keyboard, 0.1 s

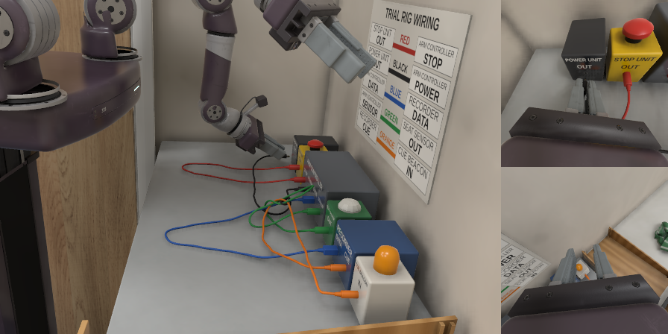R 136 95 573, 70 57 -44, -53 -1 -85, 34. L 102 434 1172, 81 55 23, 8 28 -96, 11. Base. Camera 483, 2 38 92, 100 -6 0

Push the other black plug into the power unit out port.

L> d5 x11
